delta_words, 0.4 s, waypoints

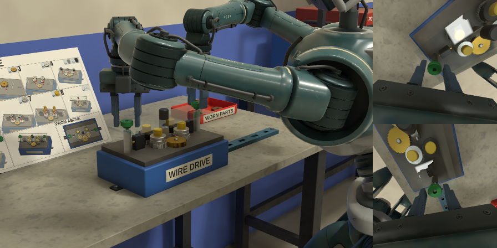R 30 354 1349, 0 100 0, -62 0 79, 38. L -137 356 1181, 0 100 0, 100 0 -5, 37. Base. Camera 514, 0 29 96, 100 0 0

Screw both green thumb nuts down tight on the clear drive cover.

R right 0 ccw 54 L left 1 up 1 near 1 ccw 54 tipleft 1 B500500500
